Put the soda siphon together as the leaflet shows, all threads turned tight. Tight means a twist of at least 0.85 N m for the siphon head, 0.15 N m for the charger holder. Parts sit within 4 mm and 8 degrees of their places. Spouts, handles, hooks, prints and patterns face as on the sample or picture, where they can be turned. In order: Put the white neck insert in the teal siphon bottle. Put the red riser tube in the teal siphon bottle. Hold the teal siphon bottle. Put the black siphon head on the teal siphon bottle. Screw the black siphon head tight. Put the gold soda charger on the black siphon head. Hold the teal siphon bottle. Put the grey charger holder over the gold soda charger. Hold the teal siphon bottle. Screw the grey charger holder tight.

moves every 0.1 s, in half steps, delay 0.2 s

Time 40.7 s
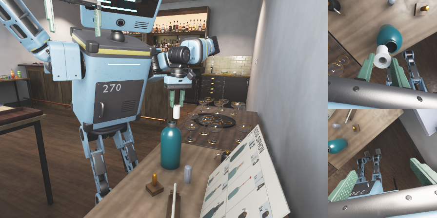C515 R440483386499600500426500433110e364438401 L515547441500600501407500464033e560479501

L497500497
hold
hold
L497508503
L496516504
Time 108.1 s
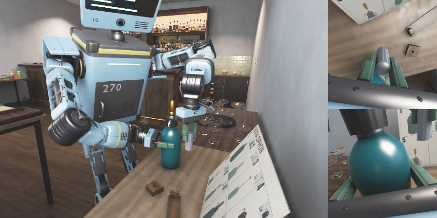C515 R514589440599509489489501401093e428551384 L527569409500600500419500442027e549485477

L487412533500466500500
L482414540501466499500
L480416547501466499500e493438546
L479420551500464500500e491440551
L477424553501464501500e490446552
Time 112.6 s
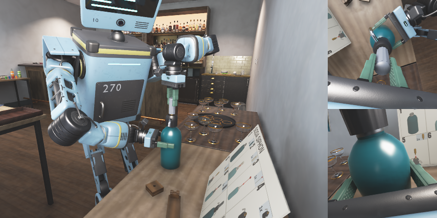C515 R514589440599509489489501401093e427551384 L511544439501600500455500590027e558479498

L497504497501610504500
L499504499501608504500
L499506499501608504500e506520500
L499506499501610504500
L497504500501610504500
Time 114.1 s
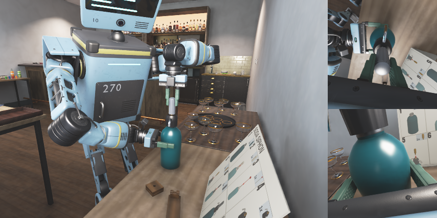C515 R514589440599509489489501401093e427551384 L511544439500600499596500471027e561490497

hold
L500500500500494500500e499492501
L500500500501456499500e499486501
L500500500501414499500
L500500500500396500500
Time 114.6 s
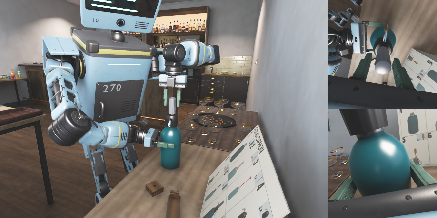C515 R514589440599509489489500401093e428551384 L511545438500600500596500473043e561490497

L500498500500394500500e498484504
L500500500500394500500
L500500500501394499500e494480500
L499500501501394499500
L499498499500394500500
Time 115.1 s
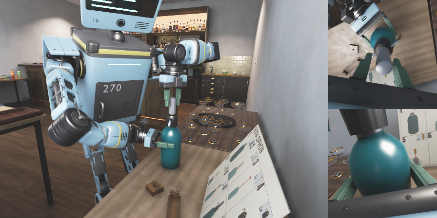C515 R514589440599509489489500401093e428552384 L511545438500600500580500560043e561486497

L500500500500394500500e496486501
L500500500500392500500
L499500501500392500500e493480501
L500500500501394499500
L500500500501394499500
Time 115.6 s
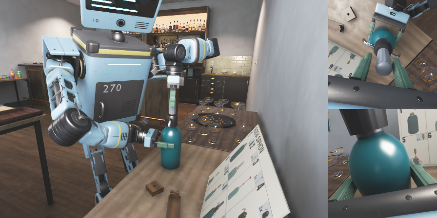C515 R514589440599509489489500401093e428552384 L511545438500600500492500600043e560482498

L500500500500394500500e493478501
L500500500500394500500
L500498500501394499500
L499500499501394499500e493480501
L499498499500394497500
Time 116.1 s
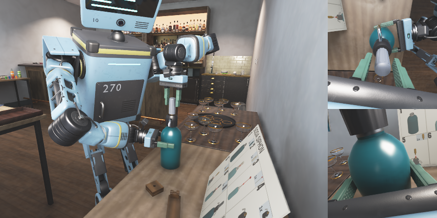C515 R514589440599509489489500401093e428551384 L511545439499600500412499547043e558476498

L500500500501394499500e489472502
L500500500500392500500
L500500500500392500500
L500500500501394499500
L500498500501394499500e484472501
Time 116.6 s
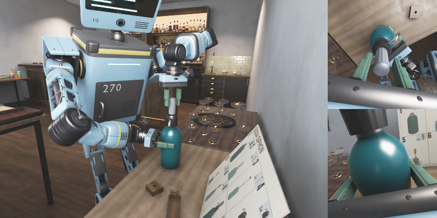C515 R514589440599509489489500401093e428551384 L511544438499600500414500450043e555470499

L497498500501402499500
L500500500501438499500
L500500500500478500500
L500500500
L500500500500500500460
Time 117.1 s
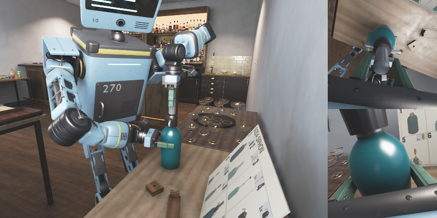C515 R514589440599509489489501401093e428551384 L511544438500600500482500402043e552464498

L499500499500500500460
L499500499500500500465
hold
L501500499500508500500
L500500500499548501500
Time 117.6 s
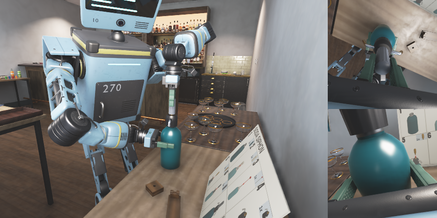C515 R514589440599509489489501401093e427551384 L511544439500600500484500401028e552464499

L500500500499588501500e511520501
L499500499499606501500
L500500497499608501500
L500500497499608501500e513524499
L499500499497610503500
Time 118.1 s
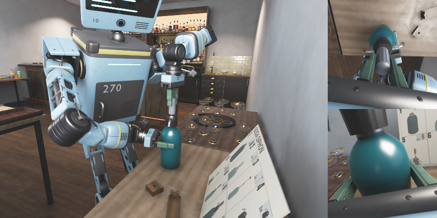C515 R514589440599509489489501401093e427552384 L511544439500600501435500424028e554468498

L499500499497610503500
L499500499498610504500e510526499
L497500497498610504500
L497500497498610504500
L497500497498610504500e508522500
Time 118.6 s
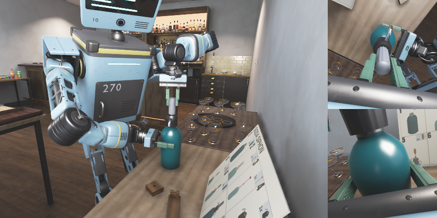C515 R514589439599509489489501401093e427551384 L511544439501600501402501518028e557475498

L499500499498608504500
L497500500500608506500e510520505
L497500500500610506500
L497500500501610504500
L497500500501610504500e507518502
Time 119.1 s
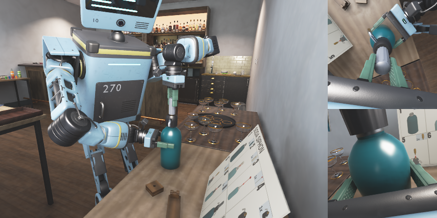C515 R514589439599509489489501401093e427551384 L511544439501600500465500593028e559480498

L497500500501610504500
L497500500501610504500
L497500500501610504500e504518499
L497500500503610503500
L497500500503610503500
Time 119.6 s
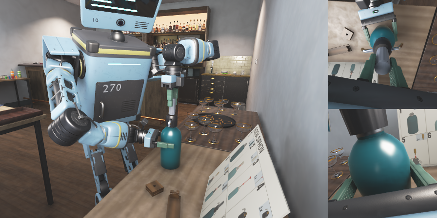C515 R514589440599509489489501401093e427551384 L511545438501600499563500578028e560485498

L499500499503610503500e503516497
L500500500503608503500
L499500501501602501500
L499500501501564501500
L500500500501522501500
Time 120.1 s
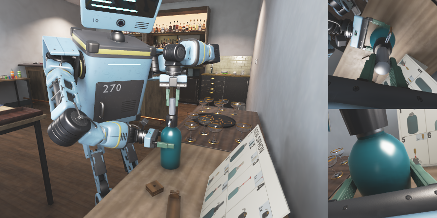C515 R514589439599509489489501401093e427551384 L511545438500600499599500486028e561490497

hold
hold
L497500500501500501516
Le497490500
L500500500
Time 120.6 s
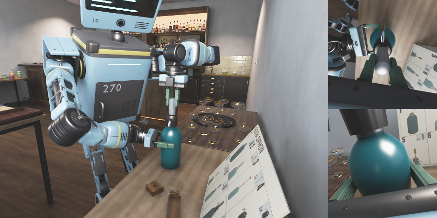C515 R514589439599509489489501401093e427551384 L511545438500600499591500459028e562491497

hold
L501502501501492499500
L500500500501454499500
L499500501500416500500
L499500501500398500500
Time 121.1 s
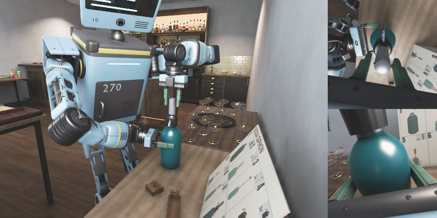C515 R514589440599509489489500401093e428551384 L511545438500600500592500461044e561490497

L500500500501394499500e497484500
L499498499501394499500
L500498500501394499500e496480501
L500500500500394500500
L500500500499392499500
